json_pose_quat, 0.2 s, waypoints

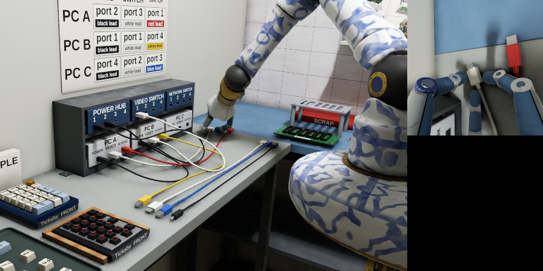R 622 -254 21, 53 -38 -76, -62 43 -66, 28, tips 0 -22 147, 19 11 146, -19 11 147. Base. Camera -35 862 383, 50 -82 -29, -84 -54 6
{"arm": {"position": [0.622, -0.254, 0.021], "rotation": [0.158, -0.431, 0.832, -0.312], "gripper": 0.028, "thumb": [0.000, -0.022, 0.147], "index": [0.019, 0.011, 0.146], "middle": [-0.019, 0.011, 0.147]}, "base": [0.000, 0.000, 0.000]}

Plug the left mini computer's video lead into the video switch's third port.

{"arm": {"position": [0.613, -0.261, 0.021], "rotation": [0.156, -0.425, 0.835, -0.314], "gripper": 0.027, "index": [0.018, 0.010, 0.146], "middle": [-0.018, 0.010, 0.147]}}
